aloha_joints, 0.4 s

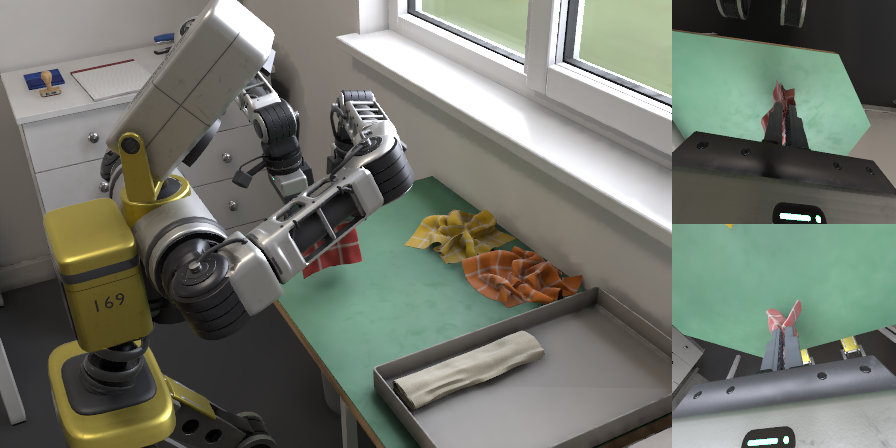R joints 109 -6 -101 70 -62 86 79, 408 102 139, -11 1 -99, -12 -99 0, 5. L joints 128 39 -111 134 108 -73 82, 305 113 138, 11 -1 -99, 11 99 0, 6. Torso joints 300. Base. Camera -151 -1078 875, 35 79 -50, 90 -44 -5
[2.231, 0.673, -1.935, 2.340, 1.884, -1.269, 1.428, 0.06, 1.894, -0.109, -1.756, 1.215, -1.086, 1.508, 1.387, 0.04, 0.300, 0.000, 0.000, 0.000]

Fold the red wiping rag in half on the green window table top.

[2.247, 0.683, -1.945, 2.362, 1.887, -1.273, 1.543, 0.04, 1.883, -0.164, -1.741, 1.159, -1.095, 1.525, 1.292, 0.06, 0.300, 0.000, 0.000, 0.000]
